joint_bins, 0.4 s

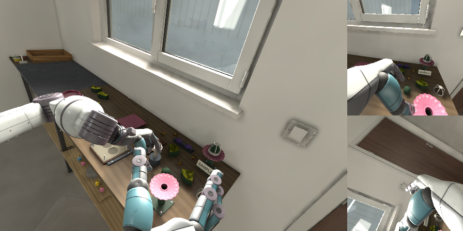R joints 92 27 -15 135 26 -86 128, 712 -109 428, 61 79 8, 79 -59 -12, 119, tips 21 -14 152, 30 130 154, 6 130 155. L joints 122 48 -69 120 49 -96 120, 787 141 176, 39 -37 -84, -69 -72 0, 51, tips 22 -9 153, 22 -108 154, 8 -54 93. Torso joints 274. Base. Camera 585 -266 658, 46 72 -52, 88 -45 15

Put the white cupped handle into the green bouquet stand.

129 128 128 128 128 127 128 255 128 128 128 128 128 128 128 128 128 125 155 135 126 131 137 119 93 128 126 128 128 131 128 128 128 128 126 128 128 128
